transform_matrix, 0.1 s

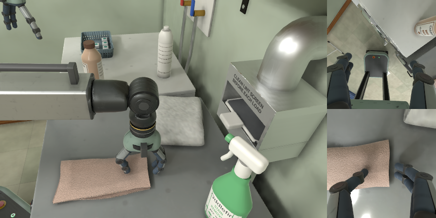R 411 -667 25, -2 2 -100, 64 -77 -3, 59, tips 0 -39 146, 12 37 147, -12 37 147. L 554 -71 218, 0 0 -100, 0 -100 0, 126, tips 0 75 145, 12 -74 147, -12 -74 147. Camera 103 -891 563, 67 36 -65, 51 -86 5
right matrix: 0.767 0.641 -0.023 0.411 0.642 -0.767 0.023 -0.667 -0.003 -0.033 -0.999 0.025; gripper: 0.059; thumb: 0.000 -0.039 0.146; index: 0.012 0.037 0.147; middle: -0.012 0.037 0.147
left matrix: 1.000 0.000 -0.002 0.554 0.000 -1.000 -0.003 -0.071 -0.002 0.003 -1.000 0.218; gripper: 0.126; thumb: 0.000 0.075 0.145; index: 0.012 -0.074 0.147; middle: -0.012 -0.074 0.147

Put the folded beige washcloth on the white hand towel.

right matrix: 0.767 0.641 -0.025 0.411 0.641 -0.767 0.025 -0.667 -0.003 -0.035 -0.999 0.016; gripper: 0.060; index: 0.012 0.038 0.147; middle: -0.012 0.038 0.147
left matrix: 1.000 0.000 -0.001 0.554 0.000 -1.000 -0.001 -0.071 -0.001 0.001 -1.000 0.218
